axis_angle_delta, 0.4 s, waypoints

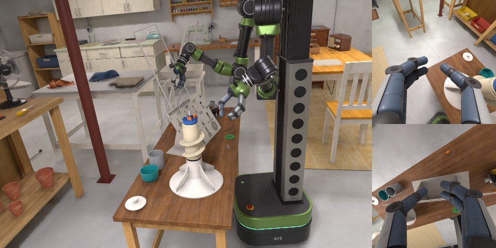R 540 -154 342, 23 2 -97, -56 -82 -14, 25, tips 0 -22 146, 12 20 146, -12 20 146. L 317 551 422, 52 57 -64, 71 -70 -4, 24, tips 0 21 146, 12 -20 146, -12 -19 146. Base. Camera 429 1576 852, 4 -91 -41, -100 0 -10

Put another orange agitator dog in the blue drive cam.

right position: -0.1 -0.1 0.0; gripper: 2.5; thumb: 0.0 0.0 0.0; index: 0.0 0.0 0.0; middle: 0.0 0.0 0.0
left position: -0.1 -0.1 0.1; gripper: 2.4; thumb: 0.0 0.0 0.0; index: 0.0 0.0 0.0; middle: 0.0 0.0 0.0
base: 3.4 -10.3 -0.2
